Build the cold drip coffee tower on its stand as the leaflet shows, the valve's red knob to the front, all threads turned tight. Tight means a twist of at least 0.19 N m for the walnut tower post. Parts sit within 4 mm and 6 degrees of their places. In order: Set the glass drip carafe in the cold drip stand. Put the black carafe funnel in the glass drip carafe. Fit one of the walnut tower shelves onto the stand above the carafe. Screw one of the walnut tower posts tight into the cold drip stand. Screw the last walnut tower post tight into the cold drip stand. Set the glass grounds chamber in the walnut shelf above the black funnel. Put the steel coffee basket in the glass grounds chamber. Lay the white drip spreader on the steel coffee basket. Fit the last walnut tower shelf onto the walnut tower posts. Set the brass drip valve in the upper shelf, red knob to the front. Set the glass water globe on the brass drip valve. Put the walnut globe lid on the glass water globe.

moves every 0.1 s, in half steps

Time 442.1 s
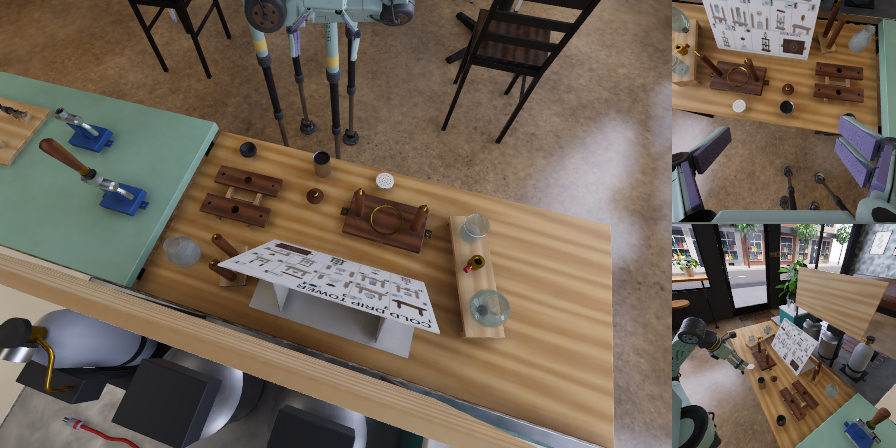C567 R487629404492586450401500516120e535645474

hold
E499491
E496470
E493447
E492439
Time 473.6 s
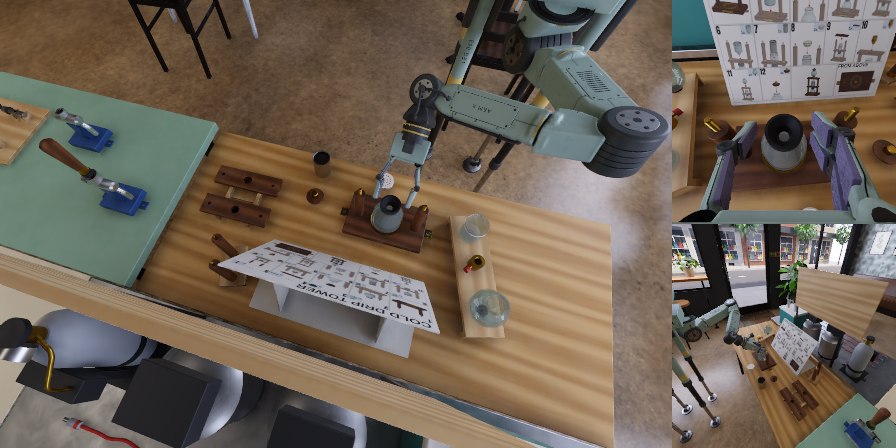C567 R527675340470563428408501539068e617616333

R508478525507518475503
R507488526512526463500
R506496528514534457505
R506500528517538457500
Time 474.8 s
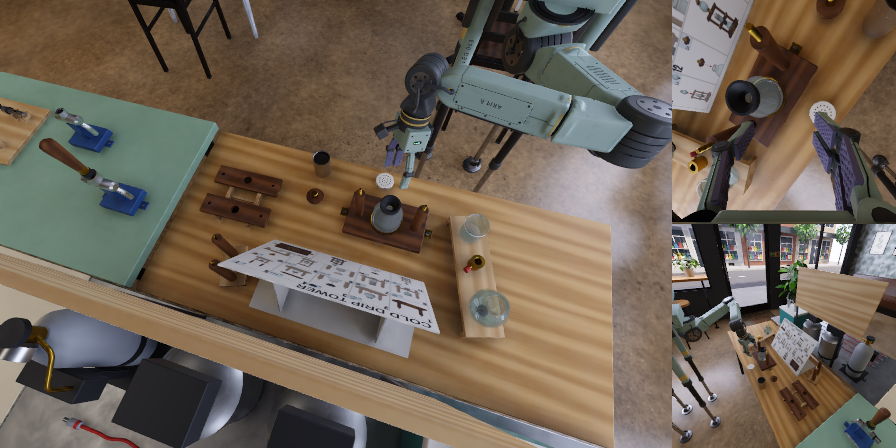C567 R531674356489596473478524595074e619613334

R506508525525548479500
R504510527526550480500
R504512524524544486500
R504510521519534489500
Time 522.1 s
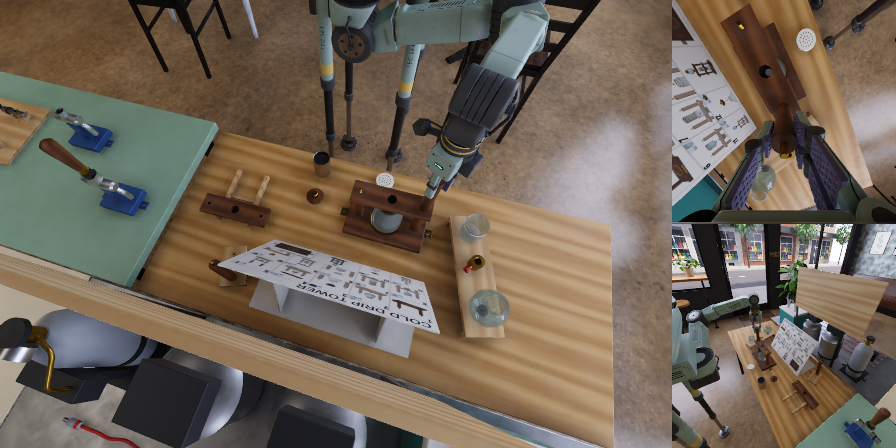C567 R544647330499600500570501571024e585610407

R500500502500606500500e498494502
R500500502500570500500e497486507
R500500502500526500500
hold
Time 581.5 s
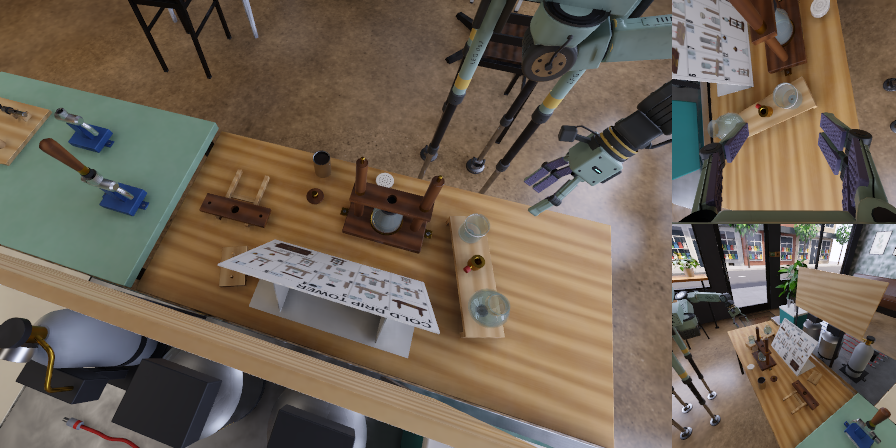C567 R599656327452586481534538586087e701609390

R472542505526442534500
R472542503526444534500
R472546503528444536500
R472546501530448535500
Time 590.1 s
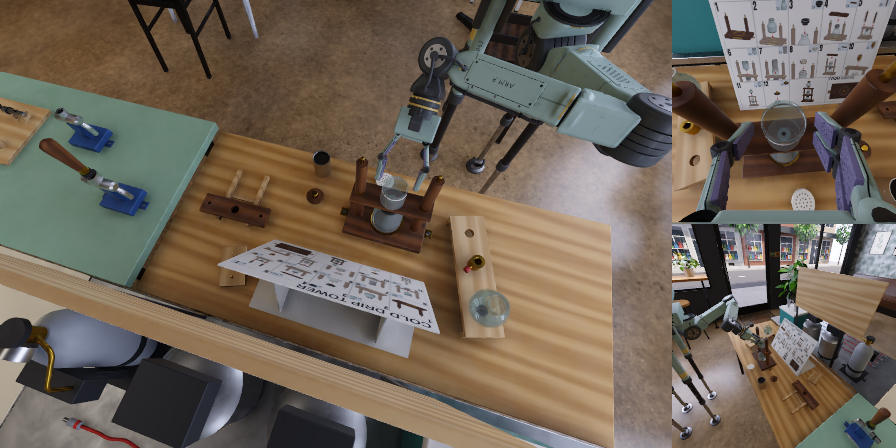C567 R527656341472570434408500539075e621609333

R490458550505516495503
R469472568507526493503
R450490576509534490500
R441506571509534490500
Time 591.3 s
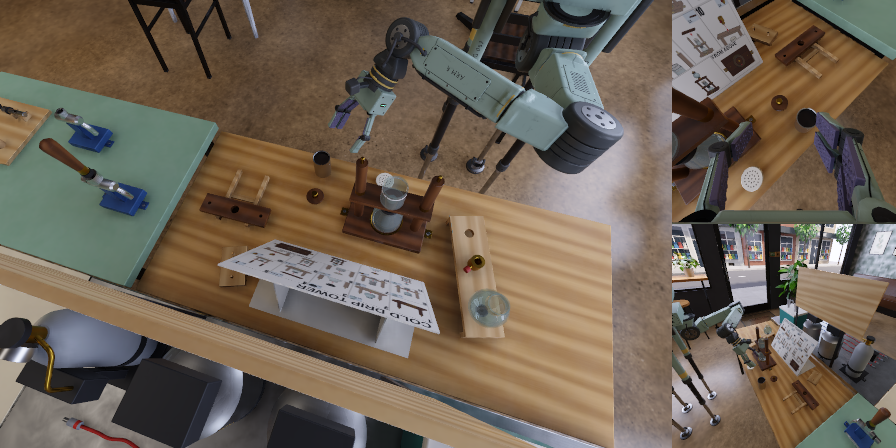C567 R497663377448581472454502589078e596616334

R439562533502536502500
R443570524503534504500
R456564514503526504500
R472550505503516504500
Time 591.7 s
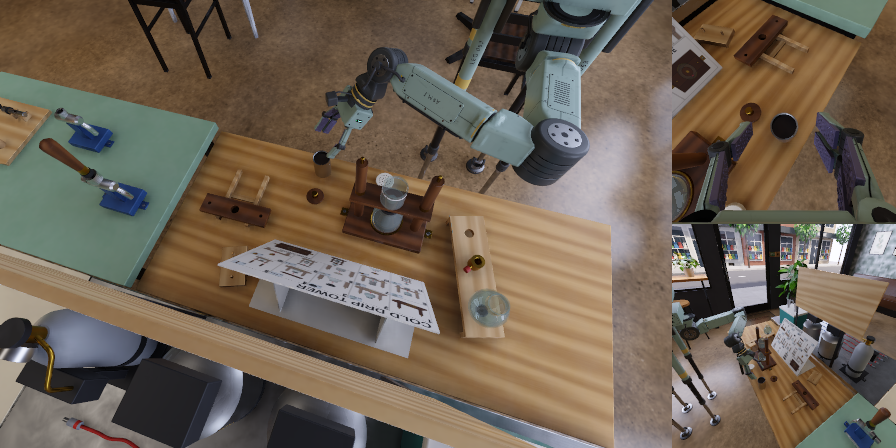C567 R486674382443580484474501597078e591627334

R486530500500506502500
R495514497
R498504498
R500502498
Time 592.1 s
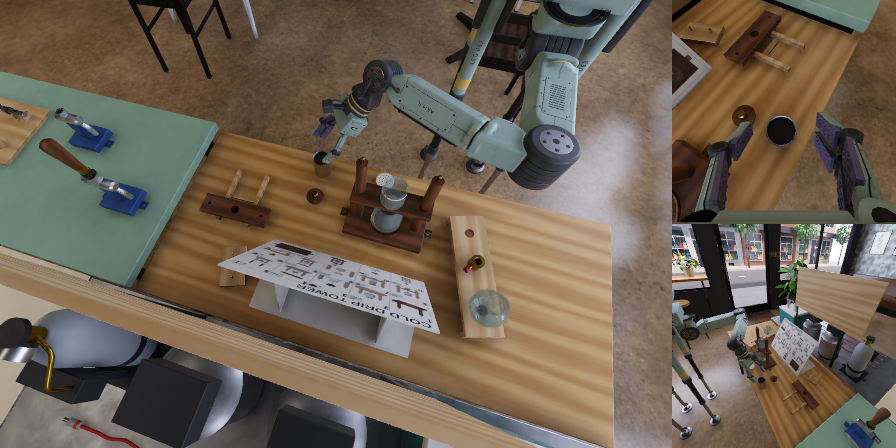C567 R483680382441580487479500598078e590629334

hold
hold
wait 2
R497520496
R492538491
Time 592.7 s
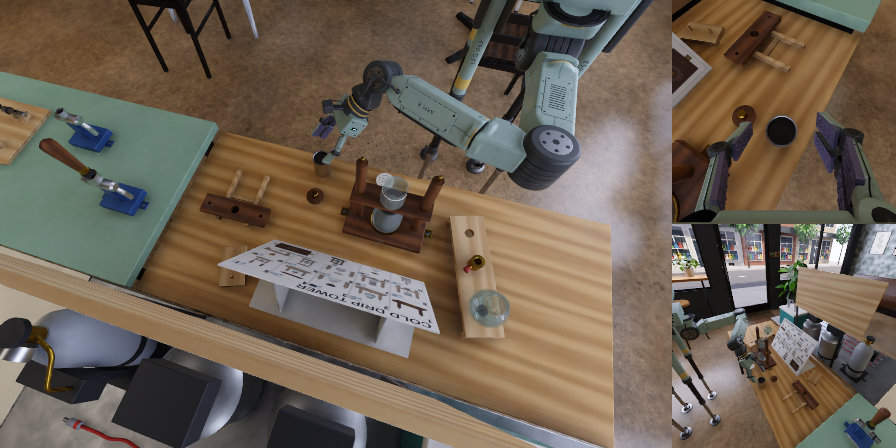C567 R483680382441580487479500598078e590630334

R488544492
R489534496
R494520499
hold
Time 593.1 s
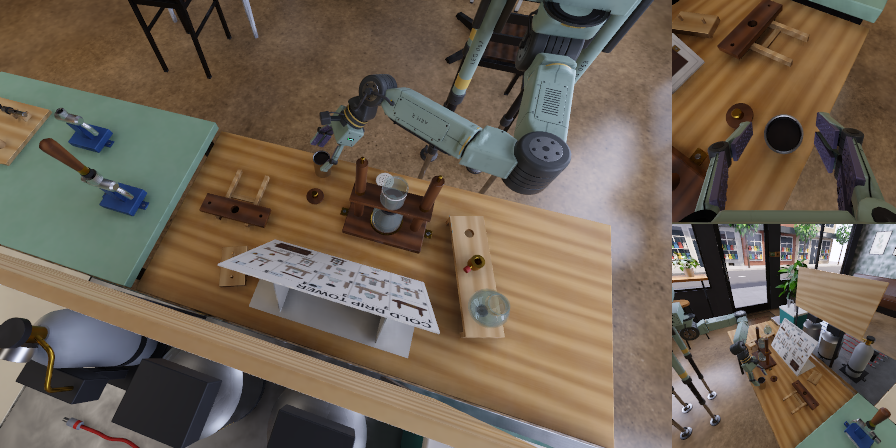C567 R481688381441580487479500598078e589634334

hold
R500498498500500500463
hold
R500500500
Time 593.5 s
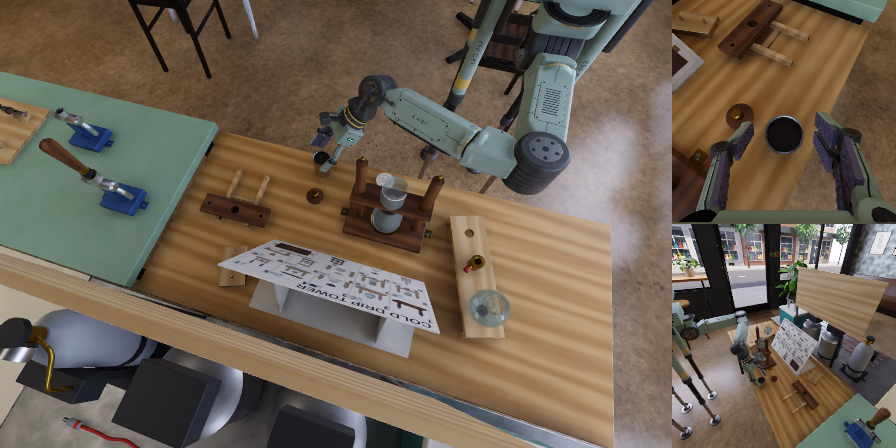C567 R481688380441580487479500598072e589634334

hold
hold
hold
hold
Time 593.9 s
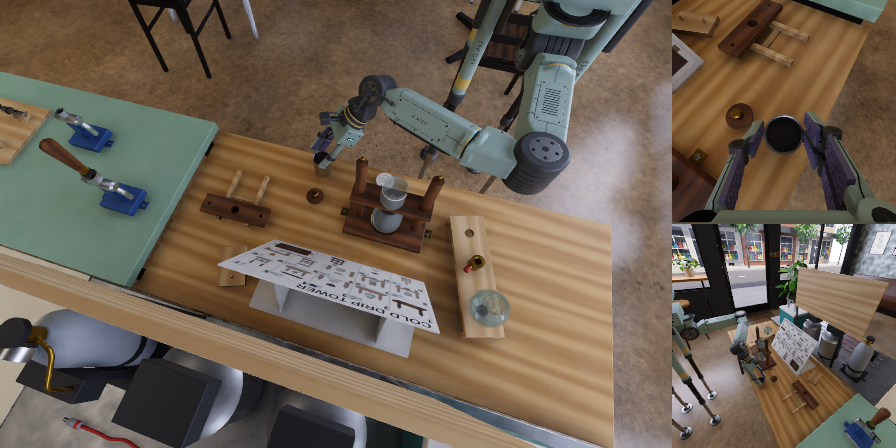C567 R481688381441580487478500598050e589634334

hold
hold
hold
R500480500
R500458500
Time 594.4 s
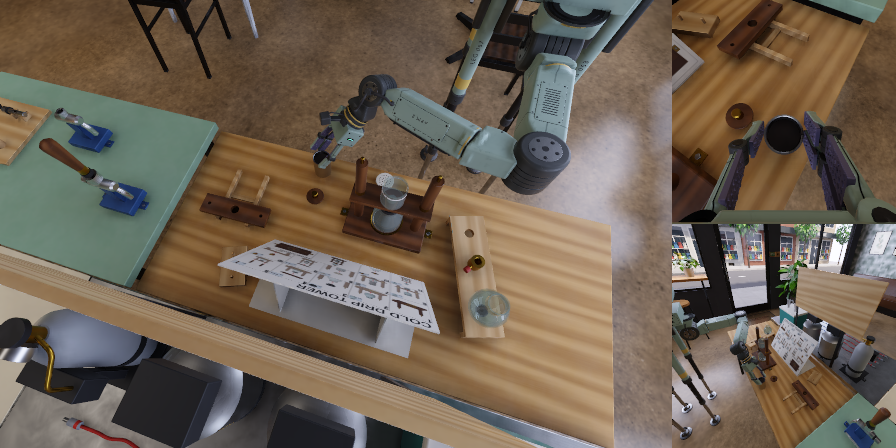C567 R481687381441580487479500598050e589634334

R502440500500498500500
R508434499500494500500
R526426498500488500500
R546416494500482500500
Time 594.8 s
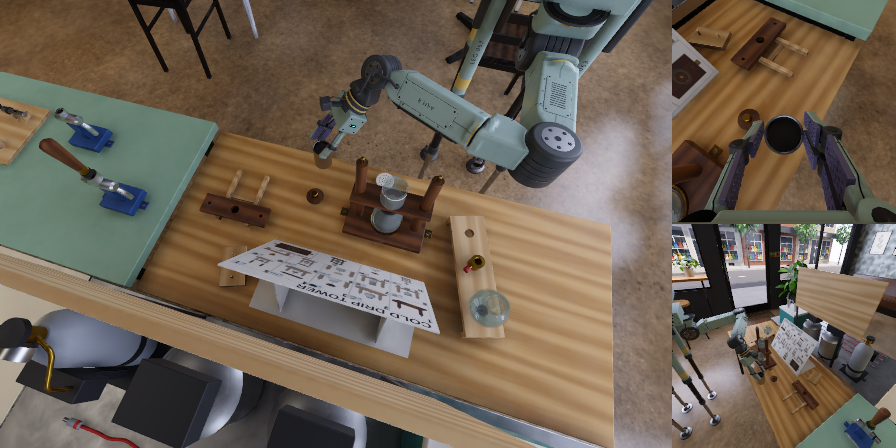C567 R483674380442580485474500597050e590627334

R565412491500476500500
R575414487500472500500
R580418482500470500500
R579420474500470500500
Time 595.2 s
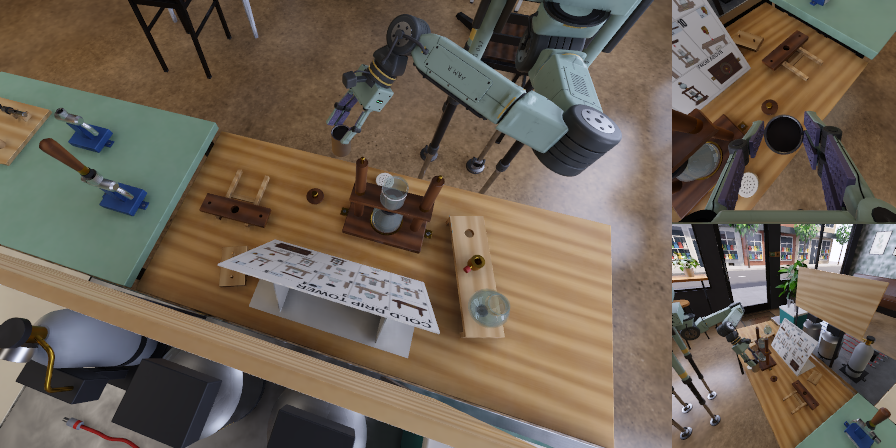C567 R498656378445580475457499590050e599615334

R577424464500470498500
R576426457500470498500
R571426443500468498500
R563430432500468500500
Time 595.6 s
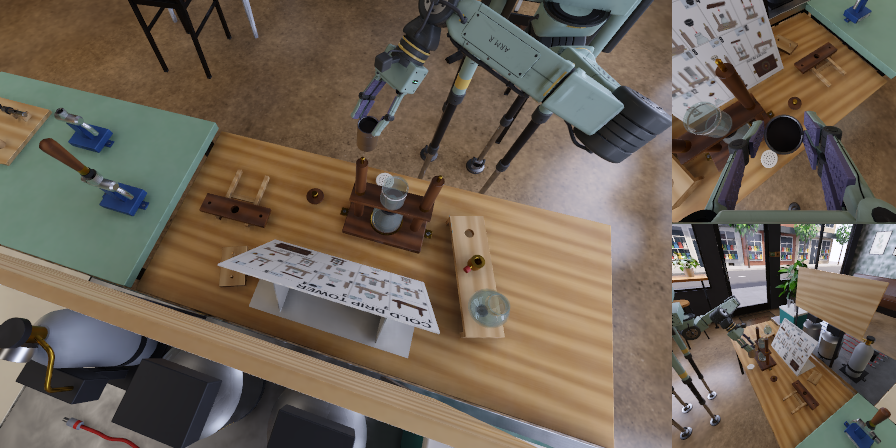C567 R513641369452580464439499580050e612607334

R553436420500468498500
R545442409500470498500
R535452399500470500500
R527468396498472500500e537498502
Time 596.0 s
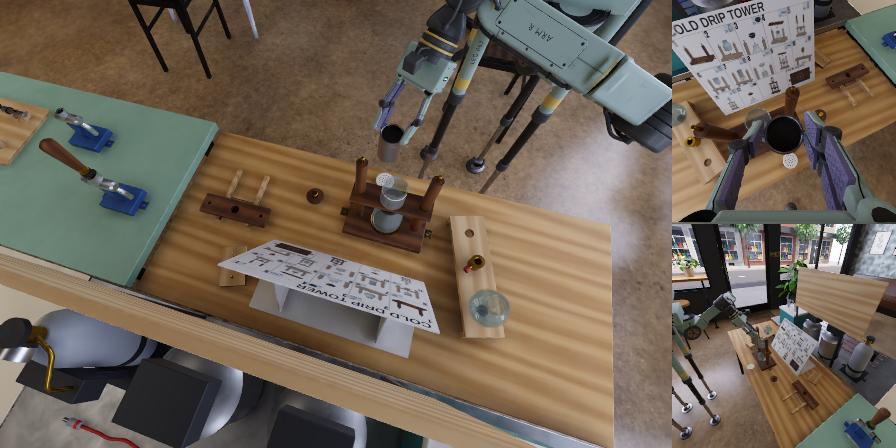C567 R522630354460580456426500567050e623603336

R517498410498478500500e524512496
R511522431498482500500
R505532461
R502528486500496500500
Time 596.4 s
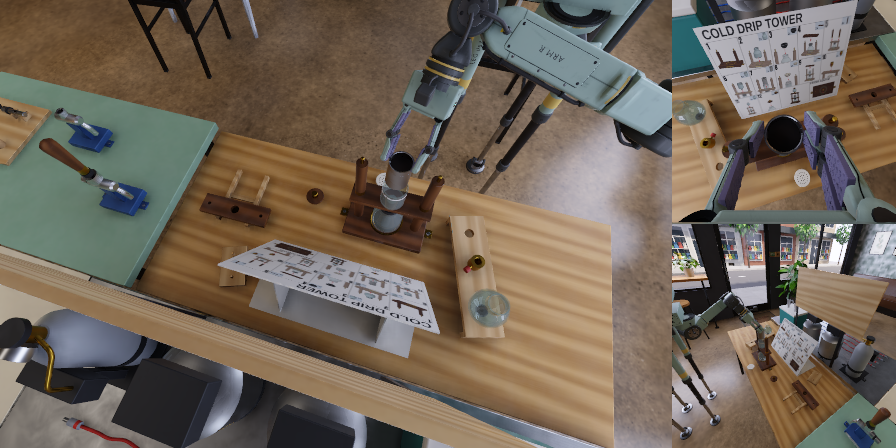C567 R526631337467580450416500555050e627605335

R500518500500498500500
R498510500
hold
R500500500
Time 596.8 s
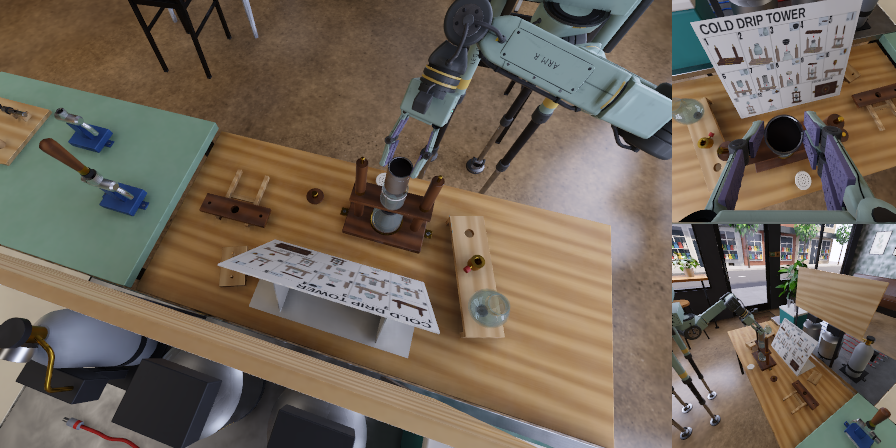C567 R526634336468580449416500554050e627606334

hold
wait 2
R500506502
R502512502
R502514502
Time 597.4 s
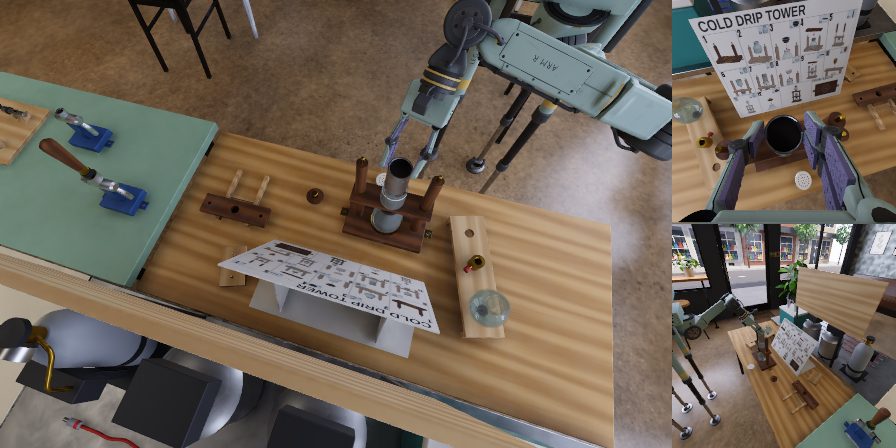C567 R526635337467580450416500554050e627607334

R502514500
R500522500
R500530500
R500536500
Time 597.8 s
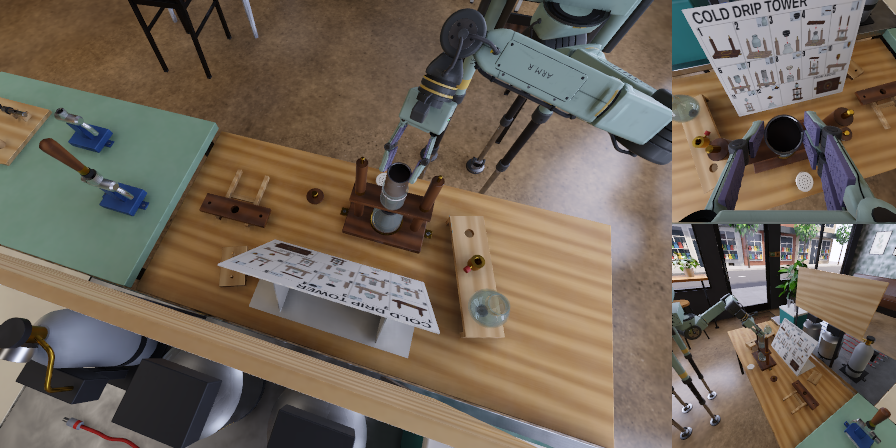C567 R526640337467580449416500554050e627608334

R500540500
R502542500
R502540500
R500530500
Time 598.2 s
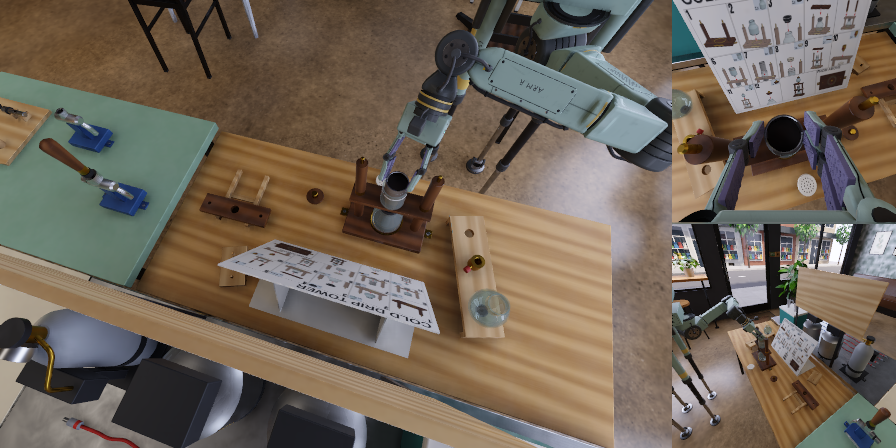C567 R526649337467580450416500554050e628612332

R498522502
R500512502
hold
hold
hold
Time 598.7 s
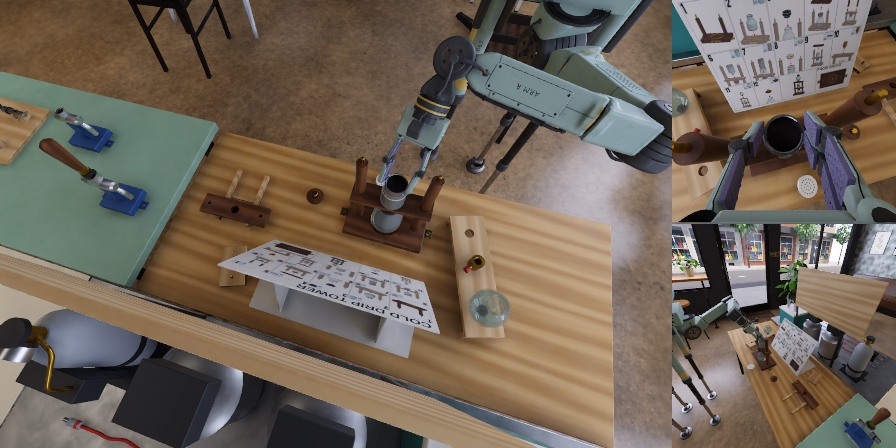C567 R526651337467580449416500554050e628613332

hold
R500502500500500498517
hold
hold
hold
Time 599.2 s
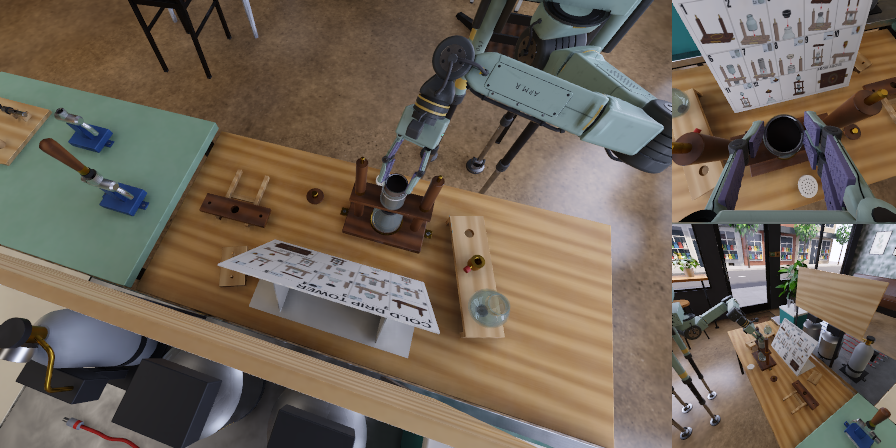C567 R526651337467580449416500554050e628613332

hold
R500502500500500500500
hold
hold
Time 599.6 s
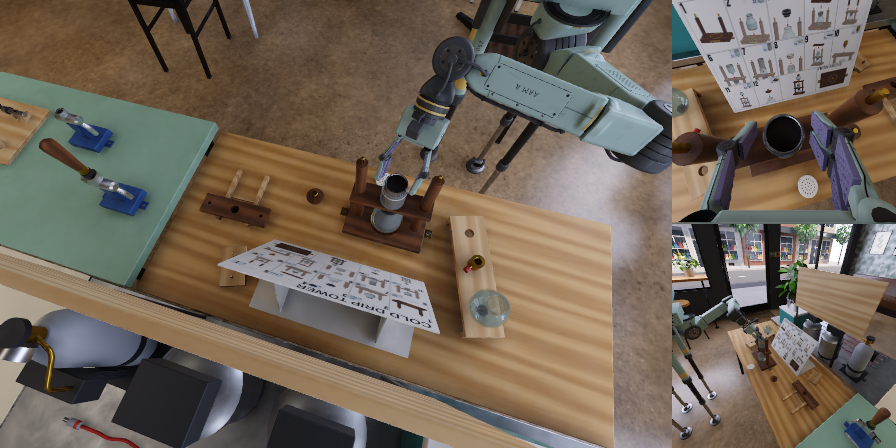C567 R526651337467580449416500554067e628613332

hold
hold
R503492504
R508474509
R511460516
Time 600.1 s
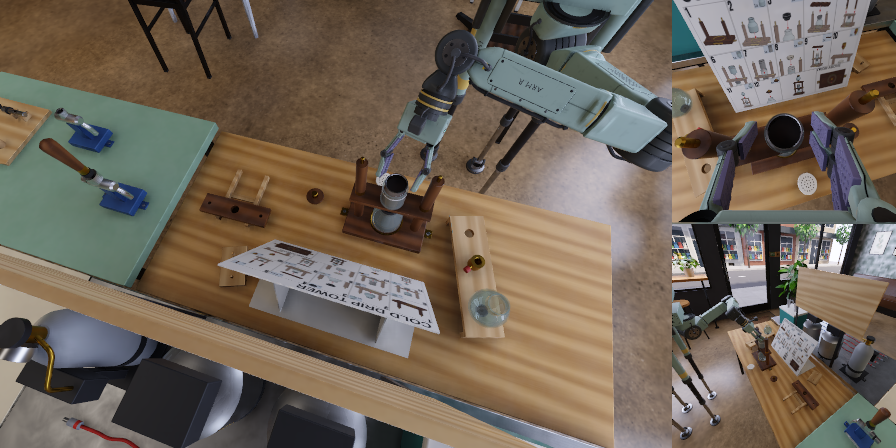C567 R527648338467580449416500554067e628612332

R514454520
R512460522500500500503
R510472523
R507496531500498500507
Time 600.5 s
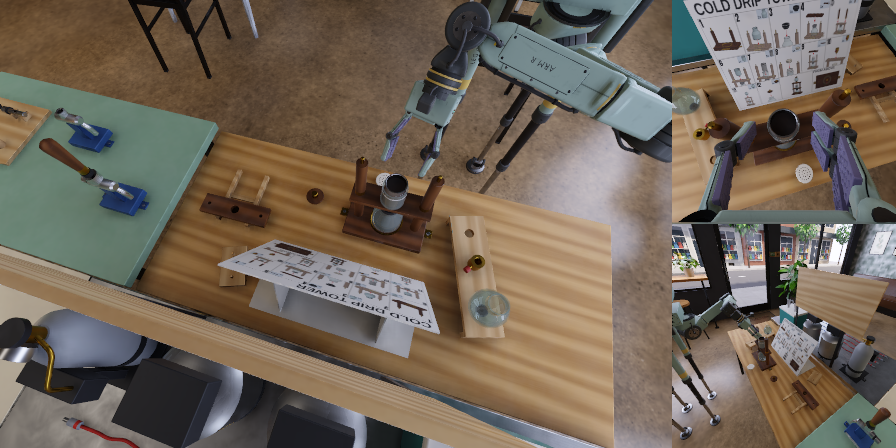C567 R529641342467580449416500554070e629608334

R506524546
R504550558500498498506e471504497
R504568568500496500500e459508495
R504578570500496500504e449508497
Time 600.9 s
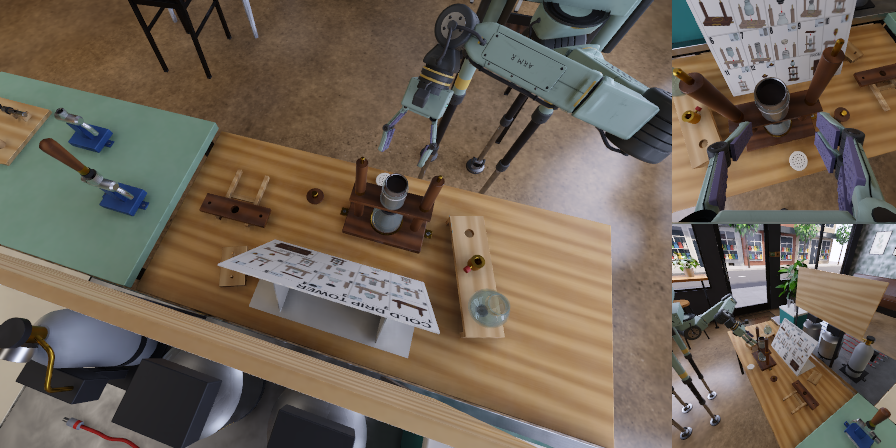C567 R530651355468579448415500552080e623608334

R504584568500496500500
R501588565500496500500
R498590561500496500500
R497592555500496500500
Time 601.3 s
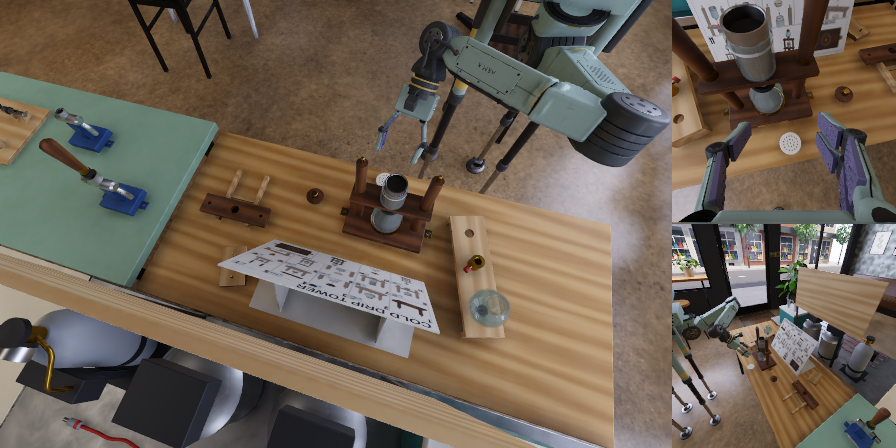C567 R530669368470579446413500549081e610610334

R496596547500496500500
R494598534500496500500
R493592517500496500500
R492576503
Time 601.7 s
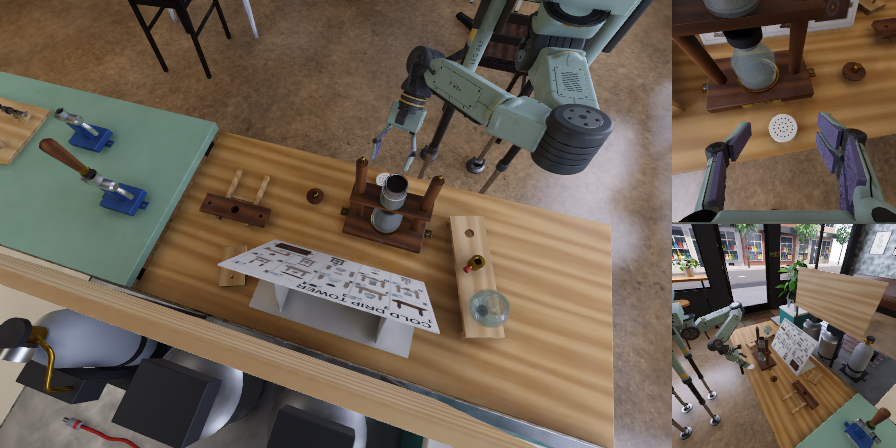C567 R529689374472579445411501547081e595617335

R493554495
R495528493
R497512494
R500506498
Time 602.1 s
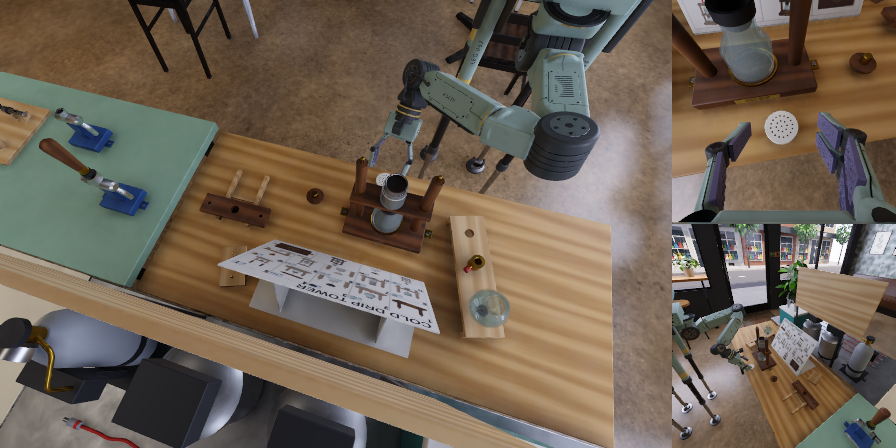C567 R528695373472579445412500547081e593621334

hold
hold
hold
R498516490
R497534480
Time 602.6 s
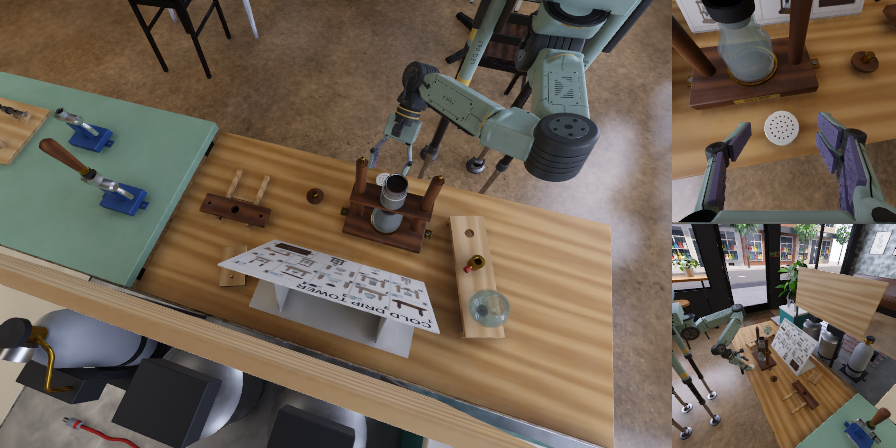C567 R528696372471579445412500547081e594622334

R494542479
R493534485
R497518492
hold
